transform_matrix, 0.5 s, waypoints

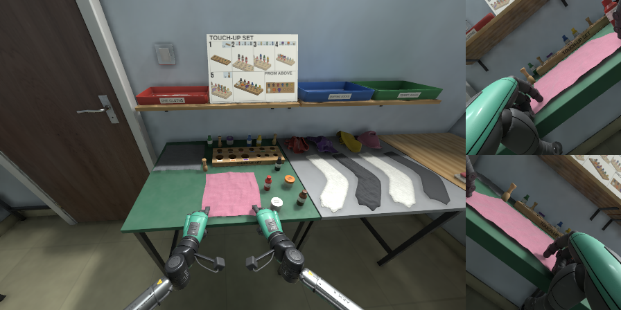R 502 -92 730, 58 14 -81, 78 18 59, 47, tips 15 5 124, 15 89 125, 6 44 74, -10 40 66, -21 39 60. L 495 103 726, 59 -7 -80, -80 8 -59, 47, tips 15 -5 124, 15 -90 125, 6 -44 75, -10 -40 66, -21 -39 59. Base. Head 0 28. Camera 153 0 1297, 81 0 -59, 0 -100 0
right matrix: -0.234 0.784 0.575 0.502 0.972 0.184 0.144 -0.092 0.007 0.593 -0.805 0.730; gripper: 0.047; thumb: 0.015 0.005 0.124; index: 0.015 0.089 0.125; middle: 0.006 0.044 0.074; ring: -0.010 0.040 0.066; little: -0.021 0.039 0.060
left matrix: -0.107 -0.800 0.590 0.495 -0.994 0.080 -0.072 0.103 0.011 -0.594 -0.804 0.726; gripper: 0.047; thumb: 0.015 -0.005 0.124; index: 0.015 -0.090 0.125; middle: 0.006 -0.044 0.075; ring: -0.010 -0.040 0.066; little: -0.021 -0.039 0.059
base: 0.000 0.000 0.000
head: 0.002 0.490

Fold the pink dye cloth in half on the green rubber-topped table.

right matrix: -0.233 0.784 0.575 0.502 0.972 0.184 0.144 -0.092 0.007 0.592 -0.806 0.727; gripper: 0.046; index: 0.015 0.088 0.125; middle: 0.006 0.044 0.075; ring: -0.010 0.041 0.066
left matrix: -0.107 -0.803 0.587 0.495 -0.994 0.080 -0.072 0.104 0.010 -0.591 -0.806 0.724; gripper: 0.046; thumb: 0.015 -0.006 0.124; index: 0.016 -0.087 0.125; little: -0.021 -0.039 0.060
base: 0.000 -0.001 0.000
